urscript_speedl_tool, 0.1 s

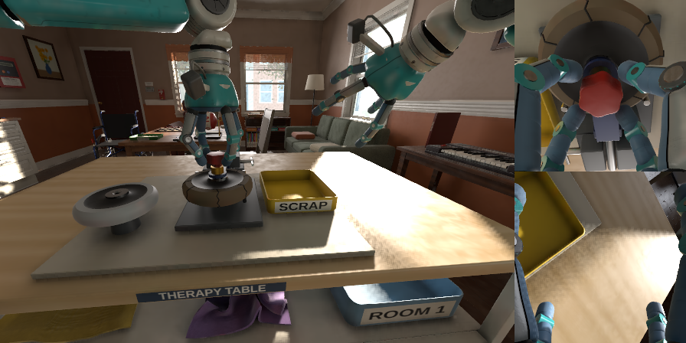R 180 19 404, -32 60 73, 92 0 40, 126, tips 0 -73 123, 72 0 123, 0 72 123, -72 0 123. L -71 92 326, 0 100 -2, -72 -1 -69, 41, tips 0 27 123, 27 0 123, 0 -27 123, -27 0 123. Camera 234, 0 35 94, 100 0 0

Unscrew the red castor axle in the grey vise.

speedl(in_tool([0.000, 0.000, 0.000, 0.00, 0.00, 0.00]), a=5) # right
rq_move(0) # right
set_thumb([0.000, 0.000, 0.000]) # right
set_index([0.000, 0.000, 0.000]) # right
set_middle([0.000, 0.000, 0.000]) # right
set_ring([0.000, 0.000, 0.000]) # right
speedl(in_tool([0.000, 0.000, 0.000, 0.00, 0.00, -0.47]), a=5) # left
rq_move(192) # left
set_thumb([0.000, 0.000, 0.000]) # left
set_index([0.000, 0.000, 0.000]) # left
set_middle([0.000, 0.000, 0.000]) # left
set_ring([0.000, 0.000, 0.000]) # left
